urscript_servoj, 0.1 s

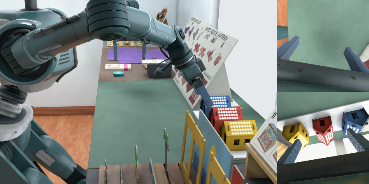R joints 118 37 -122 102 -99 58 -113, 564 -173 123, 50 1 -86, -2 100 0, 110. L joints 87 72 -70 122 99 -105 -38, 359 302 147, -1 0 -100, 100 1 -1, 110. Torso joints 298. Base. Camera 295 -1165 462, 7 95 -31, 100 -7 0
servoj([2.0623, 0.6485, -2.1267, 1.7846, -1.7358, 1.0079, -1.9753]) # right
rq_move(0) # right
servoj([1.5251, 1.2513, -1.2287, 2.1336, 1.7311, -1.8326, -0.6606]) # left
rq_move(0) # left
set_torso([0.298])
set_base([0.000, 0.000, 0.0000])

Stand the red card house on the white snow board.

servoj([2.1561, 0.6998, -2.1410, 1.9240, -1.7157, 1.0519, -1.9177]) # right
servoj([1.5255, 1.2501, -1.2286, 2.1329, 1.7307, -1.8335, -0.6601]) # left
